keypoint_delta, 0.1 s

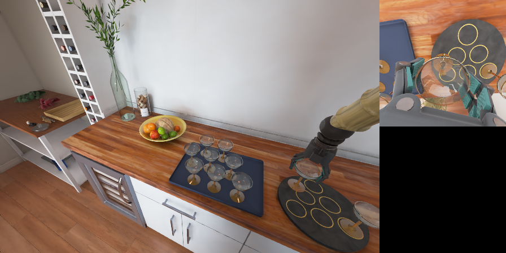R 500 517 419, -1 100 1, 68 1 -73, 87. Base. Camera 695, 0 56 83, 100 0 0

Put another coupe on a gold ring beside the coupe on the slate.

R547496482499501483503500515 B500500500
